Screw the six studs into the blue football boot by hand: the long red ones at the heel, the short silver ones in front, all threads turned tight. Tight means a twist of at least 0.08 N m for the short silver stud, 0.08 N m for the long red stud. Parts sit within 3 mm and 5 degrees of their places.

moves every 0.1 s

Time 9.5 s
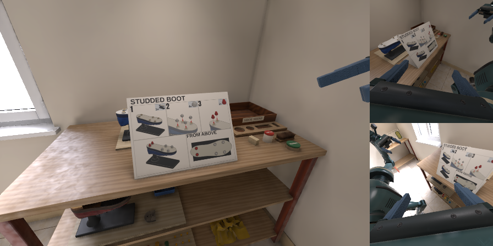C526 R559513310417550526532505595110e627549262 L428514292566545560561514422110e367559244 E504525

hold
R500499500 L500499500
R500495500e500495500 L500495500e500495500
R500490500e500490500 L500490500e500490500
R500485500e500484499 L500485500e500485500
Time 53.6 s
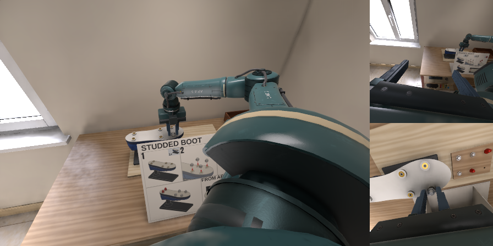C539 R486618378500600500598500521024e554546351 L406509203484545588598514510110e414554125 E446538

R500500500501446500500e501497500
R500500500501446500500
R500500500500446500500
R501501499500446500500
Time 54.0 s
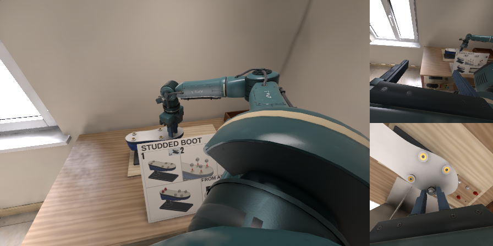C539 R487618378500600500553500585024e554546351 L406509203484545588598514510110e415554125 E446538

R500500500500446500500
R500500500500446500500
R500500500500446500500
R500500500501446500500e499497501
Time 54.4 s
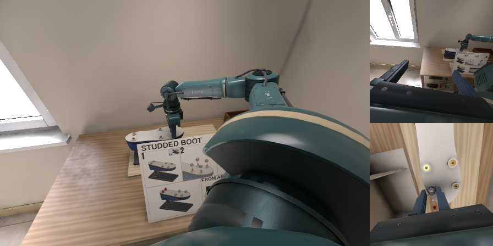C539 R487618378500600500465500594024e555546351 L406509203484545588598514510110e415554125 E446538

R500500500501447500500
R500499500500446500500
R500500500500446500500
R500500500500446500500
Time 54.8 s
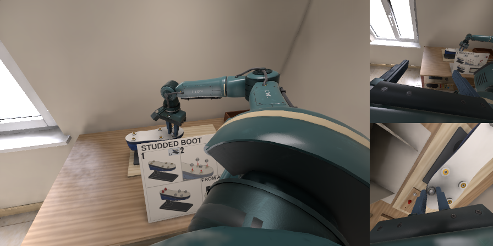C539 R486618378500600500409500541024e555546351 L406509203484545588598514510110e414554125 E446538

R500500500500446500500
R500500500500446500500
R500500500500446500500
R500500500501446500500
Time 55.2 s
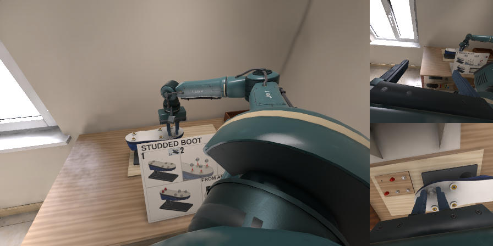C539 R487618378500600500407500462024e555546351 L406509203484545588598514510110e414554125 E446538

R500500500501454500500e499497501
R500500500500475500500
hold
R500501500500499500500
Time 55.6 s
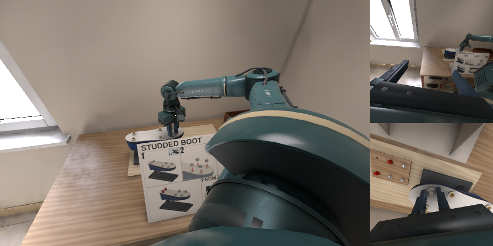C539 R486618378500600500424500435024e555545351 L406509203484545588598514510110e414554125 E446538

hold
hold
R500500500500500500487
hold
hold
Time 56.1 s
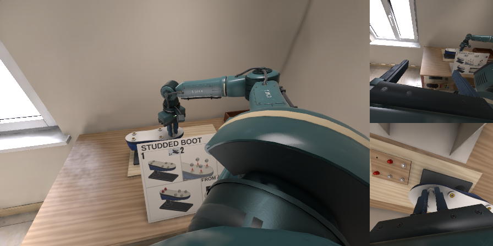C539 R486618378500600500425500434019e555545351 L406509203484545588598514510110e414554125 E446538

hold
R500500500500509500500
R500500500500531500494
R500500500499549500500
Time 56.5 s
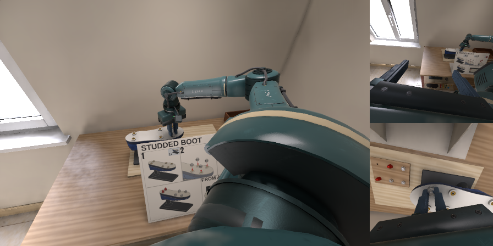C539 R486618378500600500413500451016e555545351 L406509203484545588598514510110e414554125 E446538

R500500500499555500500
R500500500499556500500
R500500500500556500500
R500500500500556500500
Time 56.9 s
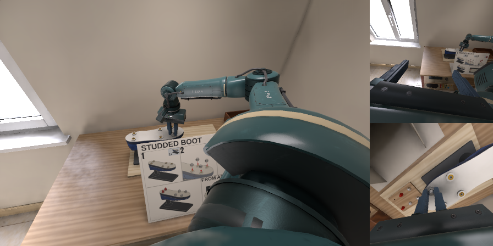C539 R486618378500600500402500520015e555546351 L406509203484545588598514510110e414554125 E446538

R500500500499557500500e501497500
R500500500499557500500
R500500500500557500500
R500500500500556500500
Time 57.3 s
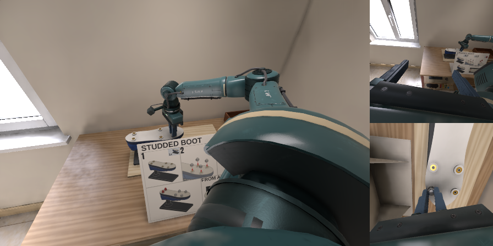C539 R486618378500600500459500591015e554546351 L406509203484545588598514510110e414554125 E446538

R500500500499557500500
R500500500499556500500
R500500500500556500500
R500500500500556500500
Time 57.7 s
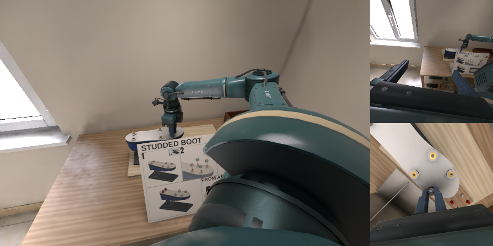C539 R486618378500600500540500592015e555546351 L406509203484545588598514510110e414554125 E446538

R500500500499556500500e501498500
R500500500499557500500
R500500500499557500500
R500500500500556500500
